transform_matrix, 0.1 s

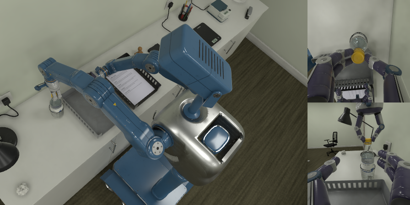R 620 168 209, 0 100 0, 100 0 0, 84, tips 0 -51 146, 12 50 147, -12 50 147. L 662 314 233, 0 0 -100, 98 -19 0, 21, tips 0 20 145, 12 -19 146, -12 -19 146. Camera -5 667 1501, 19 -49 -85, -71 -67 23
right matrix: -0.003 1.000 -0.004 0.620 0.001 0.004 1.000 0.168 1.000 0.003 -0.001 0.209; gripper: 0.084; thumb: 0.000 -0.051 0.146; index: 0.012 0.050 0.147; middle: -0.012 0.050 0.147
left matrix: 0.189 0.982 -0.003 0.662 0.982 -0.189 0.001 0.314 0.001 -0.003 -1.000 0.233; gripper: 0.021; thumb: 0.000 0.020 0.145; index: 0.012 -0.019 0.146; middle: -0.012 -0.019 0.146

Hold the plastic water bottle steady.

right matrix: -0.005 1.000 -0.004 0.620 0.001 0.004 1.000 0.168 1.000 0.005 -0.001 0.209
left matrix: 0.415 0.910 -0.004 0.663 0.910 -0.415 0.000 0.315 -0.001 -0.004 -1.000 0.229; gripper: 0.006; thumb: 0.000 -0.004 0.135; index: 0.012 0.001 0.138; middle: -0.012 0.001 0.138
